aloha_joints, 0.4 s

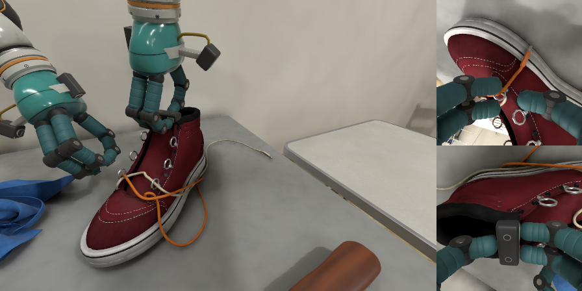R joints 92 32 -75 87 78 -81 -74, 510 3 933, 20 4 -98, -84 52 -15, 18, tips 0 -19 129, 12 16 131, -12 16 131. L joints 84 50 -85 78 129 -68 -150, 464 95 886, -31 -49 -82, 95 -11 -29, 14, tips 0 16 129, 12 -15 131, -12 -15 130. Torso joints 481. Base. Head -12 30. Camera 196 -19 1061, 85 -18 -50, -21 -98 0
[1.468, 0.873, -1.489, 1.354, 2.245, -1.195, -2.619, 0.11, 0.000, 0.016, 0.129, 0.012, -0.015, 0.131, -0.012, -0.015, 0.130, 1.605, 0.558, -1.307, 1.514, 1.355, -1.418, -1.295, 0.14, 0.000, -0.019, 0.129, 0.012, 0.016, 0.131, -0.012, 0.016, 0.131, 0.481, 0.000, 0.000, 0.000, -0.209, 0.526]

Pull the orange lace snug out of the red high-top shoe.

[1.469, 0.873, -1.489, 1.354, 2.245, -1.195, -2.619, 0.11, 0.000, 0.016, 0.129, 0.012, -0.015, 0.131, -0.012, -0.015, 0.130, 1.605, 0.558, -1.306, 1.514, 1.355, -1.418, -1.296, 0.00, 0.000, 0.001, 0.116, 0.012, -0.002, 0.121, -0.012, -0.002, 0.121, 0.481, 0.000, 0.000, 0.000, -0.209, 0.526]
